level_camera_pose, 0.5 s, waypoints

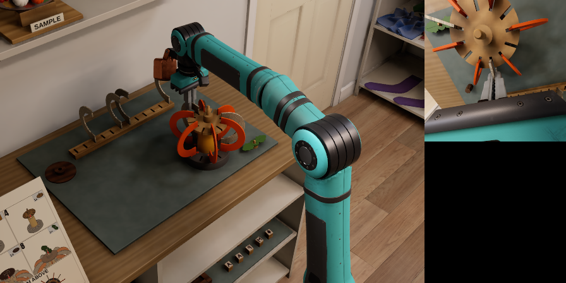R -36 1015 1344, 2 100 -2, -72 0 -69, 3. Base. Camera 1176, 2 65 76, 100 -3 0
R491754586502600498428500431003 B500500500

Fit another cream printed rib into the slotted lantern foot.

R491755586501600499428500431000
